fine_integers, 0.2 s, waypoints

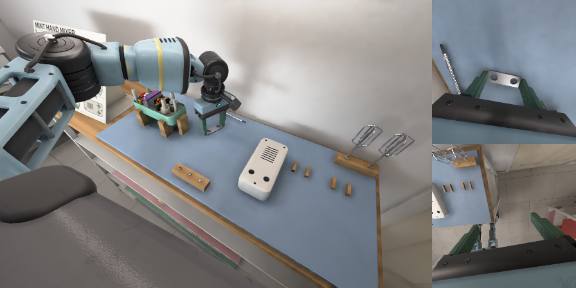R 417 -350 297, -1 0 -100, 0 -100 0, 110. L 584 230 24, -1 -1 -100, -87 49 0, 68. Base. Head 25 48. Camera 186 33 428, 61 28 -74, 42 -91 0
41698,-34980,29746,-31378,-10,79,11000,58405,22966,2429,15879,-26987,17,6762,0,0,0,4368,8378

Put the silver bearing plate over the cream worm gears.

41672,-34990,29763,-31415,15,4,11000,58310,23155,5177,15854,-26974,0,6269,13,1,0,4342,8381
